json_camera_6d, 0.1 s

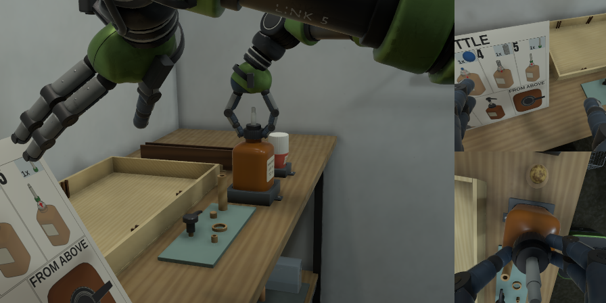R 58 -48 1125, 4 97 25, 100 -2 -10, 37, tips 0 -27 145, 12 26 146, -12 27 146. L -147 -26 540, -52 64 57, 60 -20 77, 126, tips 0 75 145, 12 -74 147, -12 -74 147. Base. Camera 1188, -3 -97 -26
{"right": {"position": [0.058, -0.048, 1.125], "rotation": [0.089, -0.251, 0.964, 0.995, -0.019, -0.097], "gripper": 0.037, "thumb": [0.000, -0.027, 0.145], "index": [0.012, 0.026, 0.146], "middle": [-0.012, 0.027, 0.146]}, "left": {"position": [-0.147, -0.026, 0.540], "rotation": [-0.603, -0.747, 0.280, 0.602, -0.196, 0.774], "gripper": 0.126, "thumb": [0.000, 0.075, 0.145], "index": [0.012, -0.074, 0.147], "middle": [-0.012, -0.074, 0.147]}, "base": [0.000, 0.000, 0.000]}

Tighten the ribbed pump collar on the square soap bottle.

{"right": {"position": [0.057, -0.049, 1.126], "rotation": [0.531, -0.238, 0.813, 0.847, 0.111, -0.520], "gripper": 0.023, "thumb": [0.000, -0.023, 0.144], "index": [0.012, 0.023, 0.145], "middle": [-0.012, 0.024, 0.145]}, "left": {"position": [-0.146, -0.026, 0.540], "rotation": [-0.604, -0.747, 0.279, 0.602, -0.197, 0.774], "gripper": 0.126, "thumb": [0.000, 0.075, 0.145], "index": [0.012, -0.074, 0.147], "middle": [-0.012, -0.074, 0.147]}, "base": [0.000, 0.000, 0.000]}
